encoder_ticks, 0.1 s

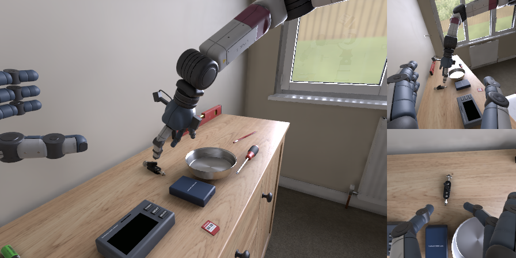R joints 93 35 57 97 58 49 -13, 600 -188 85, 43 2 -90, 4 -100 0, 59, tips 0 -45 145, 23 103 129, 0 32 147, -23 102 129. L joints 96 35 42 72 32 -73 -58, 549 102 261, -14 -99 -7, -94 15 -29, 126, tips 0 76 145, 23 -74 147, 0 -74 147, -23 -74 147. Torso joints 285. Camera 261 209 326, 50 -79 -34, -85 -53 -2
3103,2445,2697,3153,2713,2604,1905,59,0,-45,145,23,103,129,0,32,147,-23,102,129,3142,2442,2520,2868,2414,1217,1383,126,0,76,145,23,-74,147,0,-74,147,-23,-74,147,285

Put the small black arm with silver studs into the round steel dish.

3079,2393,2713,3094,2719,2640,1983,49,0,-36,145,23,102,130,0,28,146,-23,102,129,3142,2442,2521,2869,2414,1217,1383,126,0,76,145,23,-74,147,0,-74,147,-23,-74,147,285
